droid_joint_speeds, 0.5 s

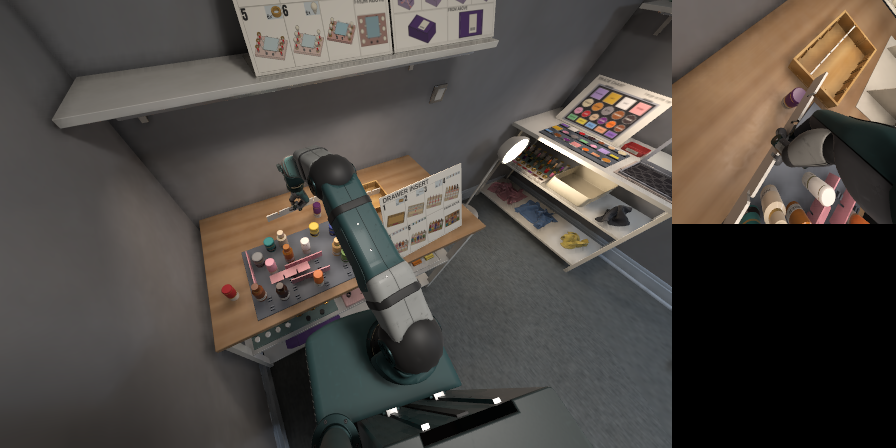R joints -14 58 69 54 94, 664 184 128, -11 59 -80, 13 -79 -60, 0, tips 39 70 101, 20 42 117, 6 40 64. Torso joints 713. Base. Head -14 53. Camera 12 155 857, 59 -15 -80, -25 -97 0

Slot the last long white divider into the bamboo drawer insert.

[0.37, -0.02, 0.06, -0.03, -0.30, 1.00, 0.000, 0.000, 0.000, 0.000, 0.000, 0.000, 0.000, 0.000, 0.000, 0.000, 0.000, 0.000, 0.000, 0.00, 0.00]
